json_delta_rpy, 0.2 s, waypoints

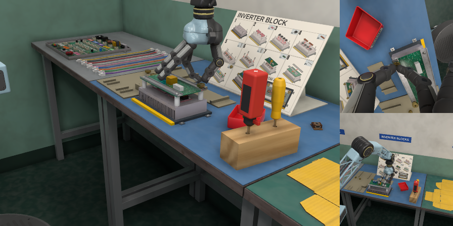R 665 -368 118, 0 0 -100, -86 52 0, 0, tips 0 -12 175, 30 127 155, 0 10 177, -30 129 153. Base. Camera -87 -1140 457, 58 71 -40, 78 -63 0

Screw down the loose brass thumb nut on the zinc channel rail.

{"arm": {"position": {"x": -0.4, "y": -0.7, "z": -6.9}, "rotation": {"roll": 0.4, "pitch": 0.3, "yaw": 4.5}, "thumb": {"thumb_x": 0.0, "thumb_y": 0.1, "thumb_z": 0.0}, "middle": {"middle_x": 0.0, "middle_y": -0.8, "middle_z": -0.2}, "ring": {"ring_x": 0.0, "ring_y": 0.2, "ring_z": -0.2}}}
